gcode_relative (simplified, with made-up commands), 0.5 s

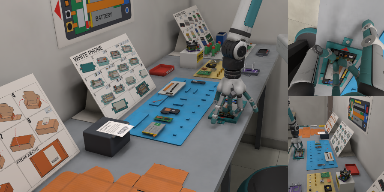R 391 244 22, 1 1 -100, 54 -84 0, 10, tips 0 -13 132, 98 -32 141, 7 11 132, -8 11 133, -99 -32 140. Base. Camera 519 1361 576, 16 -90 -39, -99 -15 -6

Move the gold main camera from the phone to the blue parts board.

G91 G1 X0.1 Y0.0 Z33.8 A0.0 B0.0 C0.0 S0.0
M100 (thumb) 0.0 -0.4 1.0
M100 (index) -1.4 0.6 0.7
M100 (ring) 0.5 -0.8 -1.2
M100 (little) 3.5 0.4 2.1
